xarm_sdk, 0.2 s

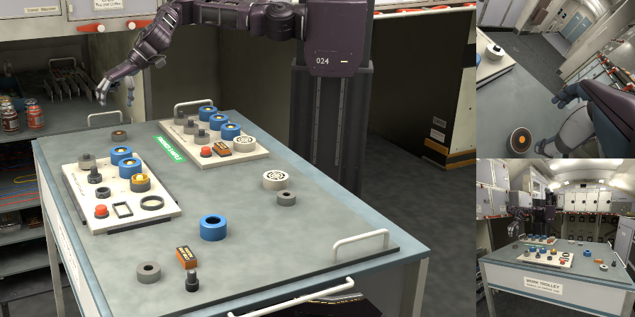R 381 -577 922, 10 -15 -98, 55 -81 18, 59, tips 12 3 104, 20 75 106, 6 75 105, -8 34 56, -18 33 50. Base. Camera 1839 -19 1438, -90 -14 -41, -15 99 0
arm.set_servo_cartesian([381.1, -577.4, 922.1, 169.9, 0.1, 34.2])
arm.set_gripper_position(624)
arm.move_thumb(12.3, 3.5, 104.4)
arm.move_index(20.5, 75.2, 105.6)
arm.move_middle(5.6, 75.3, 105.5)
arm.move_ring(-8.0, 33.7, 55.6)
arm.move_little(-17.9, 32.7, 50.1)
base.move(0.0, 0.0, 0.0)

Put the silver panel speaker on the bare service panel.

arm.set_servo_cartesian([381.3, -577.2, 906.6, 172.4, 0.0, 33.0])
arm.set_gripper_position(625)
arm.move_thumb(12.4, 3.3, 104.5)
arm.move_index(20.4, 75.4, 105.5)
arm.move_middle(5.5, 75.7, 105.5)
arm.move_ring(-8.0, 34.1, 54.9)
arm.move_little(-17.4, 32.8, 49.4)
